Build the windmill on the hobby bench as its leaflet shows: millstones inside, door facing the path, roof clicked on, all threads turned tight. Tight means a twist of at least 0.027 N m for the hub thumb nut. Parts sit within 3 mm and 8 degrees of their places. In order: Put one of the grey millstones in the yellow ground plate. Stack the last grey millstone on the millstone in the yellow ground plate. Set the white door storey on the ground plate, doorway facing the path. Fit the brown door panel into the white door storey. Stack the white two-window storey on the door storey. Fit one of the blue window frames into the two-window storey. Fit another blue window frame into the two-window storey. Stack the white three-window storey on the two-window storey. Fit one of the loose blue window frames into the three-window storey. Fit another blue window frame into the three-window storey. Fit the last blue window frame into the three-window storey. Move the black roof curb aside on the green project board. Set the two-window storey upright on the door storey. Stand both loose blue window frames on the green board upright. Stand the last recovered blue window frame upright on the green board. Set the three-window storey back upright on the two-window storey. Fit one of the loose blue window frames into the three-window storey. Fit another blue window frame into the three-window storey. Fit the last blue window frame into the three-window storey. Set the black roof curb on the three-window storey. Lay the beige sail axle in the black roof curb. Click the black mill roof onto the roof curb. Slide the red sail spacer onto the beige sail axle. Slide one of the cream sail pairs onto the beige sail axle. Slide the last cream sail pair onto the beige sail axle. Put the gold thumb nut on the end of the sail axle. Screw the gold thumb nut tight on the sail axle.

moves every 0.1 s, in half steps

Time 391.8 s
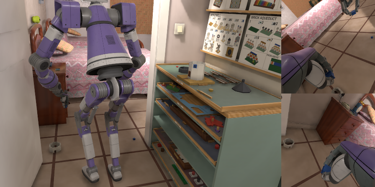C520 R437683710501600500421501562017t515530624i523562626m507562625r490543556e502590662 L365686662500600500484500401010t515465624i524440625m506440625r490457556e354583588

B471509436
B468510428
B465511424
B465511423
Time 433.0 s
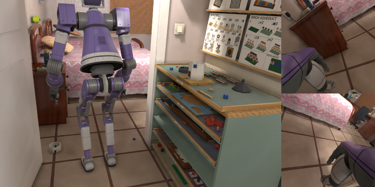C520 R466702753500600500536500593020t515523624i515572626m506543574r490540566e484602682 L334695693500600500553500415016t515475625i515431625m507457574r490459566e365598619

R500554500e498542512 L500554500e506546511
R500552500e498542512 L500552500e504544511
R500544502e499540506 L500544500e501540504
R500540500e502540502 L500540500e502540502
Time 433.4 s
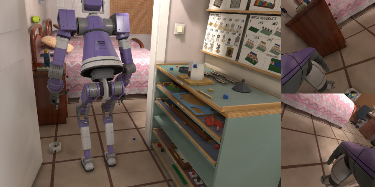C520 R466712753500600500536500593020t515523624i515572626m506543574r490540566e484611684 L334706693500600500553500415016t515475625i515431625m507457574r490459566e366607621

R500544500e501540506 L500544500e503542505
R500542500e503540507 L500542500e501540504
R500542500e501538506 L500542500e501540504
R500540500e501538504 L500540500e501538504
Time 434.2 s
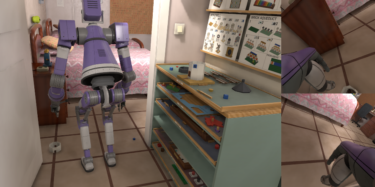C520 R466730753500600500536500593020t515523624i515572626m506543574r490540566e484627686 L334724693500600500553500415016t515475625i515431625m507457574r490459566e367623623

R500542500e500542502 L500542498e502540502
R500542500498500500500e500542502 L500542500498500500500e502542502
R500540500e502542500 L500540500e502540502
R500546500e500544502 L500546500e501542504
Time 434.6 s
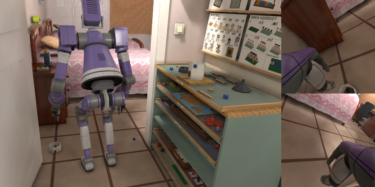C520 R466739753500600499536500593020t515523624i515572626m506543574r490540566e484636686 L334732693500600499553499415016t515475625i515431625m507457574r490459566e367632623

R500546500e500544502 L500544500e502542502
R500542500e502542500 L500542500e500542500
R500544500e500544500 L500544500e502544502
R500544500e502544500 L500544500e502544502
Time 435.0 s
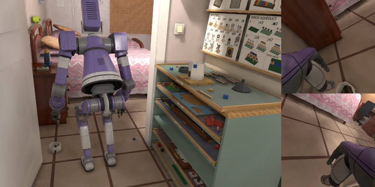C520 R466748753500600499536500593020t515523624i515572626m506543574r490540566e484645686 L334742693500600499553499415016t515475625i515431625m507457574r490459566e367641624

R500542500e502544500 L500542502e502544500
R500542500e502544500 L500544500e500542502
R500542500e502542500 L500542500e500542500
R500542502e502544500 L500542500e502542500
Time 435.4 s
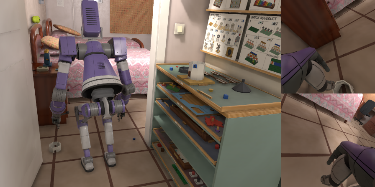C520 R465757753500600499536500593020t515523624i515572626m506543574r490540566e484654686 L334751693500600499553499415016t515475625i515431625m507457574r490459566e367650624

R502546500e502546500 L500544500e502544500
R500544500e502544500 L500544500e502544502
R500542500e502542500 L500542502e500542502
R500540502e502542500 L500542502e500542500
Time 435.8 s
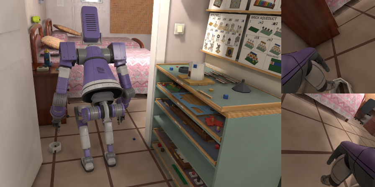C520 R465766753500600499536501593020t515523624i515572626m506543574r490540566e485663687 L334760693500600499553499415016t515475625i515431625m507457574r490459566e367659624

R500542502502500500500e502542500 L498542502e502542502
R500542502e502542502 L500542500502500500500e502540502
R500540502e500540502 L500540500e502538502
R500540502e500538502 L500540500e502538502
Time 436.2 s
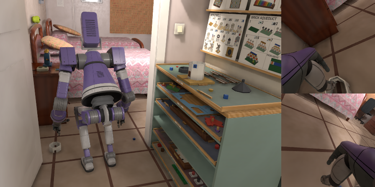C520 R465775754500600500536500593020t515523624i515572626m506543574r490540566e485672687 L334768693500600500553500415016t515475625i515431625m507457574r490459566e368667625

R498540502e500538502 L500538502e501538504
R498540502e497538504 L500540502e501538504
R500538502e498536502 L500540502e501536506
R500534500e500532500 L500534502e501532504
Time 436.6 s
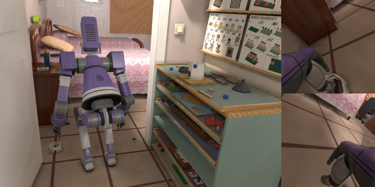C520 R465783754500600500536500593020t515523624i515572626m506543574r490540566e485680688 L334776694500600500553500415016t515475625i515431625m507457574r490459566e368675626

R500530500e502528500 L500528500e502528500
R500522500e500520502 L498522500e502520502
R500514500e498512502 L498516500e501512504
R500508500e498506502 Le501506504
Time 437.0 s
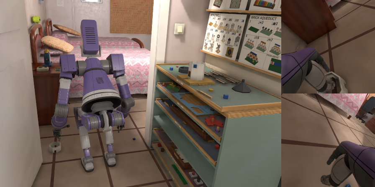C520 R465788754500600500536500593020t515523624i515572626m506543574r490540566e485684688 L333781694500600500553500415016t515475625i515431625m507457574r490459566e368680626

hold
L500502500
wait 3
Lt500502500i500497501m499500502
Lt500511502i500488502m499500514
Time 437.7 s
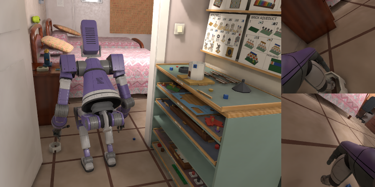C520 R465788754500600500536500593020t515523624i515572626m506543574r490540566e485685688 L333782694500600500553500415016t515475625i515431625m507457574r490459566e368680627

Lt500524502i503477502m498485537
Lt500531499i506471499m498452548
Lt501527496i508476497m500439536
Li506485497m502456515
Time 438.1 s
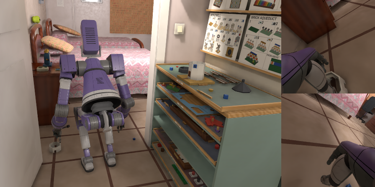C520 R465788754500600500536500593020t515523624i515572626m506543574r490540566e485685688 L333782694500600500553500415081t515505625i521400626m504418624r490459566e368680627

Lm502476501
hold
hold
hold
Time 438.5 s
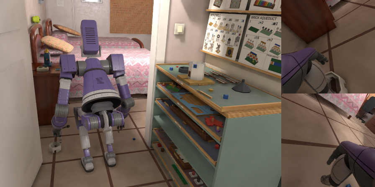C520 R465788754500600500536500593020t515523624i515572626m506543574r490540566e485685688 L333782694500600500553500415096t516512623i523396625m506394625r490459566e368680627

hold
hold
Le490498496
Le481496495
Le475494494
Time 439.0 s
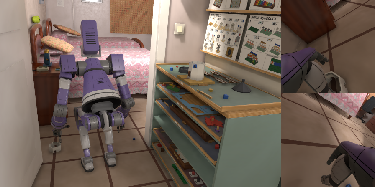C520 R465788754500600500536500593020t515523624i515572626m506543574r490540566e485685688 L333782694500600500553500415096t516513623i523396625m506394625r490459566e366680626

L502500500e475494494
Le473494493
Le468494495
L500500500e466492496
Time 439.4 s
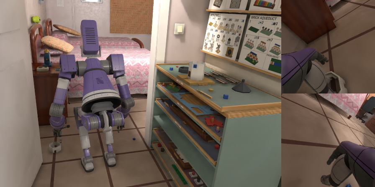C520 R465788754500600500536500593020t515523624i515572626m506543574r490540566e485685688 L334782694500600500553500415096t516513623i523396625m506394625r490459566e361679625

R502500500t500499500 Le466492498
R519504497502510500500 L496502497500492500500e484498501
R542508493502522500500 L492504497500484500500
R557510489500528500500 L489504494500478500500
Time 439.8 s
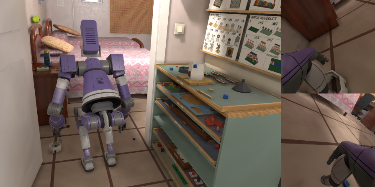C520 R471789753500600501545499589021t515522624i515572626m506543574r490540566e484685687 L332782693500600500559500419096t516513623i523396625m506394625r490459566e358678625

R562510490500530500500 L487506492500474500500
R565512488500532500500 L486508489500468500500
R565512488500534500500 L485508491500466500500
R565512488500534500500 L485506491500466500500
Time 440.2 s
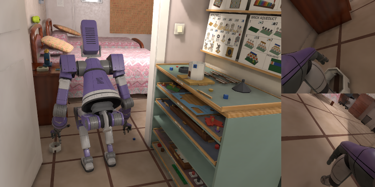C520 R484791751500600501565499576021t515522624i515572626m506543574r490540566e484685687 L329784691500600500575500434096t516513623i523396625m506394625r490459566e366680627

R564510490500534500500 L486506489500466500500e528510517
R564510490498532500500 L486506489500470500500e514508514
R564510490498532498500 L487506494500474500500e504506511
R556510491500528498500 L490506496500482500500e499506508
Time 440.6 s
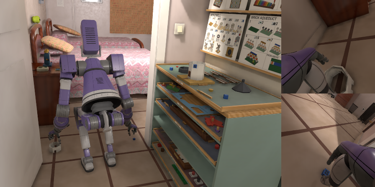C520 R497793749500600501580500559021t515522624i515572626m506543574r490540566e483685689 L327785690500600501587500451096t516513623i523396625m506394625r490459566e369682630

R546508491500522500500 L494506497500488502500e495504507
R529512495500514500500 L496512497500494502500
R512518500 L498516500e492506511
R502516500 L500512500
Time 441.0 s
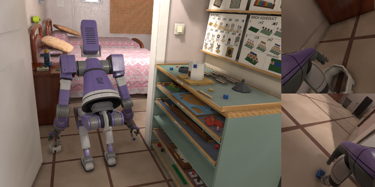C520 R503797748500600501585500553021t515522624i515572626m506543574r490540566e483686692 L326787689500600501589501455096t516513623i523396625m506394625r490459566e368683632

L500504500
hold
hold
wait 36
R498514500500502500500 L498512502
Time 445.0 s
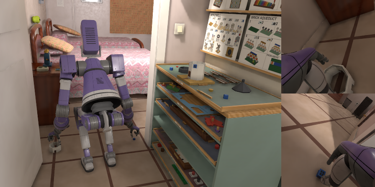C520 R503797748500600501585500553021t515522624i515572626m506543574r490540566e482687692 L326788689499600501589501455096t516513623i523396625m506394625r490459566e368683632

R498526500 L498524502498498498500e489510520
R498530500 L498528502e484510524
R498528500 L498526500e486508522
R498526500 L500524500e492508521
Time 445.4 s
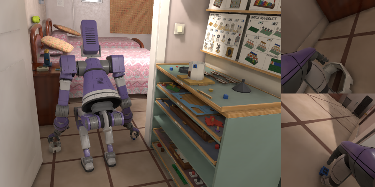C520 R502802748500600501585500552021t515522624i515572626m506543574r490540566e479689699 L326793689500600500589500455096t516513623i523396625m506394625r490459566e366685637

R500522500 L500522500e495508519
R500514500 L500514500e496506512
Le499502504
Ri500501500
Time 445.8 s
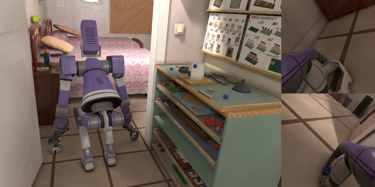C520 R502805748500600501586499552021t515522624i515571625m506543574r490540566e476690704 L325796690500600500589500455096t516513623i524395625m506394625r490459566e365686639

hold
Rt501500500
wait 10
Rt501499501 L500502500500502500500t499493502i500502501m500501500
Lt499490502i500505501m500505500
Li500502501
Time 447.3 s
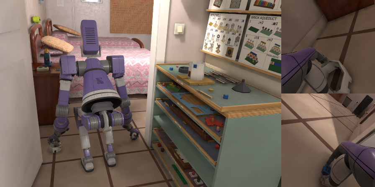C520 R502805748500600501586499552020t515522625i515572625m506543574r490540566e476690704 L326796690501600500589499455096t515509624i523397625m506395625r490459566e365686639

Lt500498501i500499500m500505500
Lt500498501i500501501m501500500
Ri499501500 L500500500t501492502i500507502m500503501r500500499
Lt501484502i500510502m500505500r500500497
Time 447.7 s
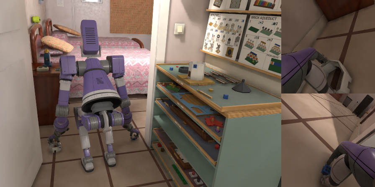C520 R502805748500600501585500552020t515522625i515572625m506543574r490540566e477690704 L326796690501600500589499455095t515508624i524397625m506398626r490459566e365686639

Lt501479502i500511502m500508500
Rt502499500 Lr500500497
Ri500501500 Lt500482502r500500497
Lm499508500
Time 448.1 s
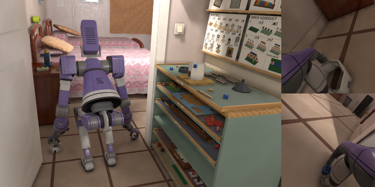C520 R502805748500600501585500552021t515522625i515572625m506544574r490540566e477690704 L326796689501600500589499455092t515505624i524398625m507398625r490459562e365686639

Lm499509501r500500497
Rt501503500i500498500
Rt500505500i500496500 Lm500508501r500499497
hold
Rt500506500i500495500
Rt500507500i500494500 Li499509502r500499498
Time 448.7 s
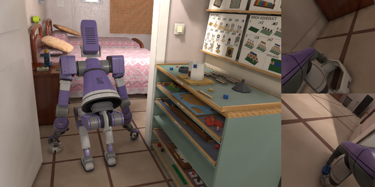C520 R502805748500600501585500552020t514522625i515571626m506543574r490540566e477690704 L326796690500600500589500455092t515506624i524398625m506399625r490458558e365686640

Ri500494500
Rt501509499i501492499
Rt501510499i501491499
Ri501491499
Ri500495500
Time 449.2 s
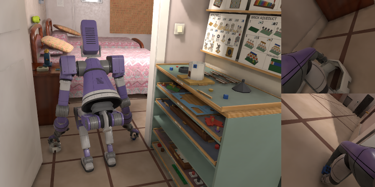C520 R502805748499600500585500552014t514524626i516563625m506544574r490540566e477689704 L326796690501600500589500455092t515505624i524398625m506399625r490458556e365686640

Rt501510499i500496500
Rt501510499i500495500
Rt501511499i500494500
Rt501512499i501494500
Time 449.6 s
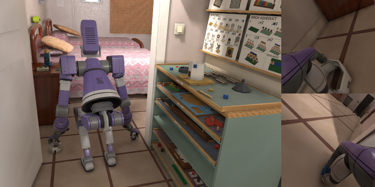C520 R502805748499600500585501552013t514524626i515560626m506544574r490540566e477689704 L326796690500600500589500455092t515505624i524398625m506399625r490458556e365686640

Rt501514498i501492499
Rt502511498i501495499
Rt502516496i502491497m500500499r500500499
Rt502520495i502487495m500500497r500500497
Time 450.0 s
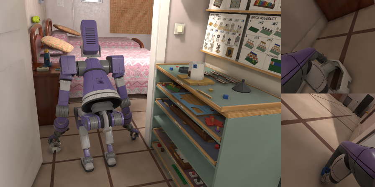C520 R502805748499600501586500552012t514524626i516558627m506544574r490540566e477689704 L326796690500600500589500455092t515505624i524398625m506399625r490458556e365686640

R500502498t502521495
R502494498m500500497r500500497 L500496500
R502480498m500500497r500500497 L500490500
R496464497t502518496i502487496m500500497 L500488500
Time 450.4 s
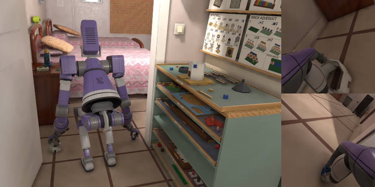C520 R502804748500600500586500552009t514527626i516558626m506544571r490540562e478689701 L326795689500600500589499455092t515505624i524398625m506399625r490458556e365686639

R490456496t502516496m500500497r500500497e530484442 L500486500
R486462498500496500500e531484459 L500484500
R480470499500490500500m500500497r500501497e527486472 L500482500
R463478504500476500500e518488477 L500482500
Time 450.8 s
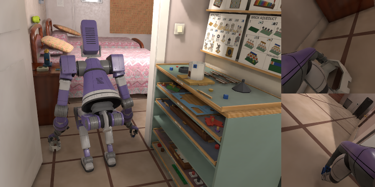C520 R499796747500600500584500554008t514528626i515559627m506544568r490540559e484686691 L326792689500600500589499455092t515505624i524398625m506399625r490458556e364685636

R442480507500462500500 L500482502
R425480510500450500500t501515496m500500497r500501498 Lt502483502r500499499
R419478511500444500500
R415476514500440500500
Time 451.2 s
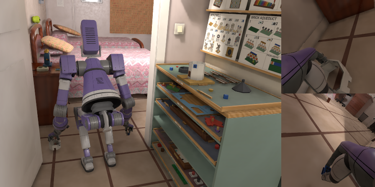C520 R485791749501600500562499579008t514528626i515559627m506544564r490542556e486684687 L326790689500600500589499455092t515506624i524398625m506399625r490457556e364684634

R413476514500440502500m500501498r500501499 L500498500
R415476512500440502500
R417476513500440502500
R425480510500446502500 Lt499483502
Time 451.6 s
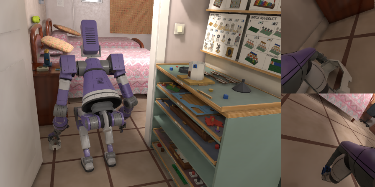C520 R470787752501600500528500596009t513528626i515559627m506545563r490543556e491682688 L326790689500600500589499455092t516506624i524398625m506399625r490457555e364684633

R436482510502456502500
R461490506502474500500
R487496504500490500500
hold
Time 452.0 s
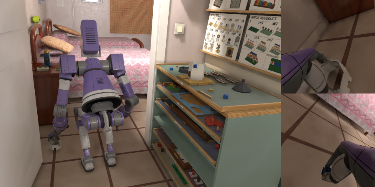C520 R459784753501600501502499600009t513528626i515559627m506545563r490543555e493681690 L326790689500600500589499455092t515505624i524398625m506399625r490457555e364684633

L500500500
R496500499500498502500
R484494497500482502500
R470490497500464500500
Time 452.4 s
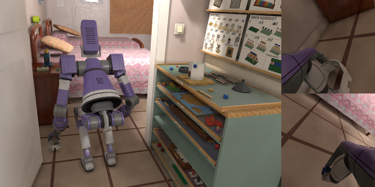C520 R457783753500600500497500600009t513528626i515559627m506545563r490543555e495681691 L326790689500600500589500455092t515505624i524398625m506399625r490457555e364684633

R462488498500454500500
R464488496500456502500t502514497i503484495
R478492496500470502500
R492496499
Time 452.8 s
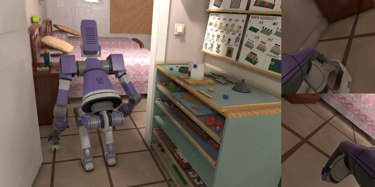C520 R451781753500600501469499595009t513528626i516559627m506545563r490543555e500679697 L326790689500600500589500455092t515505624i524398625m506399625r490457555e364684633

hold
hold
L509492510500510500500
L519482521500522500500
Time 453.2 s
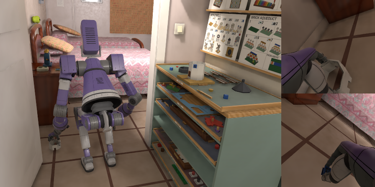C520 R451781753499600500468499595009t513527626i517558627m506545562r490543555e500679697 L326789690500600500588499452092t515505624i524398625m506399625r490457555e364683633

L522476526500528500500
L522476526500530500500
L524476526502530500500
L524476528502530500500
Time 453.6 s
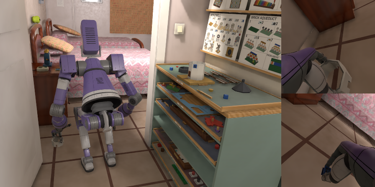C520 R451781753499600500468499595009t513527626i517558627m506545562r490543555e500679697 L331784696500600500576500435092t515505624i524398625m506399625r490457555e359681630

L522478526500530500500
L520480524500528500500
L514486514500518500500
hold
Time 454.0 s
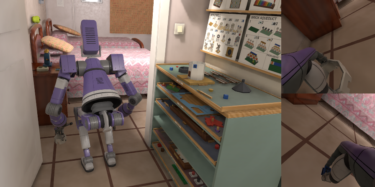C520 R451781753499600500468499595009t513527626i517558627m506545562r490543555e500679697 L335780700500600500563500422092t515505624i524398625m506399625r490457555e354679628

L500500502
hold
hold
R500498500 L500496500
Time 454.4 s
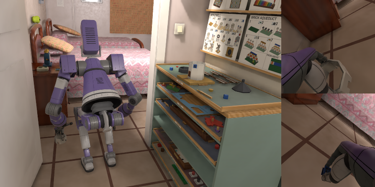C520 R451781753499600500468499595009t513527626i517558627m506545562r490543555e500679697 L335780700500600500563500422092t515505624i524398625m506399625r490457555e353679628

R498492500e498494498 L500490500e505494497
R500484500t503516496e498488489 L500484498e511488494
R500476500e496484485 L500476500e515484494
R500470500e498478486 L500470500e513478494
